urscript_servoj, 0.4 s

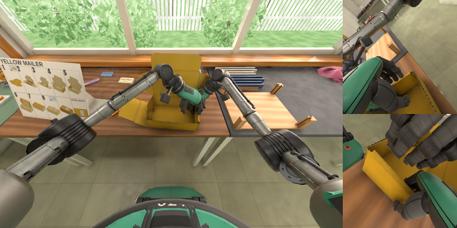R joints 48 21 -31 70 64 -93 -75, 533 -142 807, 1 -13 -99, -14 98 -13, 7, tips 16 38 122, 21 62 125, 4 58 124, -13 59 122, -28 60 110. L joints 59 16 -57 89 78 -73 -40, 453 -92 899, 1 -8 -100, 11 99 -8, 41, tips 15 -19 124, 21 -75 125, 4 -75 125, -13 -76 122, -28 -78 109. Torso joints 255. Base. Head 0 45. Camera 129 -1 1301, 62 0 -79, -1 -100 0
servoj([0.8352, 0.3627, -0.5353, 1.2282, 1.1197, -1.6292, -1.3086]) # right
rq_move(237) # right
set_thumb([0.016, 0.038, 0.122]) # right
set_index([0.021, 0.062, 0.125]) # right
set_middle([0.004, 0.058, 0.124]) # right
set_ring([-0.013, 0.059, 0.122]) # right
set_little([-0.028, 0.060, 0.110]) # right
servoj([1.0382, 0.2853, -1.0028, 1.5466, 1.3671, -1.2763, -0.7064]) # left
rq_move(145) # left
set_thumb([0.015, -0.019, 0.124]) # left
set_index([0.021, -0.075, 0.125]) # left
set_middle([0.004, -0.075, 0.125]) # left
set_ring([-0.013, -0.076, 0.122]) # left
set_little([-0.028, -0.078, 0.109]) # left
set_torso([0.255])
set_base([0.000, 0.000, 0.0000])
set_head([-0.0067, 0.7932])

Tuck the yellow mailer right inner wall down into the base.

rq_move(236) # right
set_thumb([0.016, 0.037, 0.123]) # right
set_index([0.021, 0.061, 0.124]) # right
set_middle([0.004, 0.058, 0.125]) # right
set_ring([-0.013, 0.056, 0.122]) # right
set_little([-0.028, 0.058, 0.110]) # right
servoj([1.0155, 0.2632, -1.0372, 1.5428, 1.3016, -1.2342, -0.6490]) # left
rq_move(144) # left
set_thumb([0.015, -0.018, 0.124]) # left
set_little([-0.027, -0.077, 0.109]) # left
set_base([0.000, 0.000, 0.0002])
